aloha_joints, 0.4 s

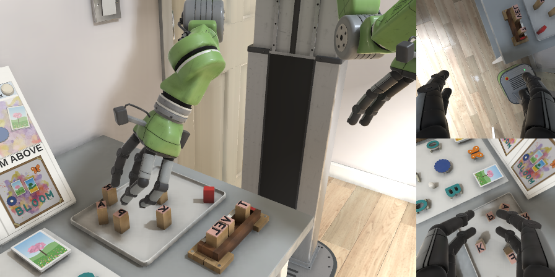R joints -28 -3 46 52 123 97 -59, 578 -63 95, 43 -29 -86, -53 -85 2, 38, tips 18 -27 147, 18 27 147, -18 27 147, -18 -27 147. L joints 36 -32 53 106 125 162 143, 364 323 209, 26 -14 -96, -47 -88 0, 126, tips 18 74 147, 18 -74 147, -18 -74 147, -18 74 147. Torso joints 798. Camera 1004 335 485, -78 -44 -45, -50 87 0
[0.631, -0.567, 0.927, 1.847, 2.178, 2.828, 2.487, 1.00, 0.018, 0.074, 0.147, 0.018, -0.074, 0.147, -0.018, -0.074, 0.147, -0.018, 0.074, 0.147, -0.488, -0.047, 0.806, 0.903, 2.149, 1.688, -1.026, 0.30, 0.018, -0.027, 0.147, 0.018, 0.027, 0.147, -0.018, 0.027, 0.147, -0.018, -0.027, 0.147, 0.798]

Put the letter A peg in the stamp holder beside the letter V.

[0.632, -0.567, 0.927, 1.847, 2.178, 2.828, 2.487, 1.00, 0.018, 0.074, 0.147, 0.018, -0.074, 0.147, -0.018, -0.074, 0.147, -0.018, 0.074, 0.147, -0.382, -0.016, 0.736, 0.887, 2.089, 1.622, -0.878, 0.30, 0.018, -0.027, 0.147, 0.018, 0.027, 0.147, -0.018, 0.026, 0.146, -0.018, -0.026, 0.146, 0.798]
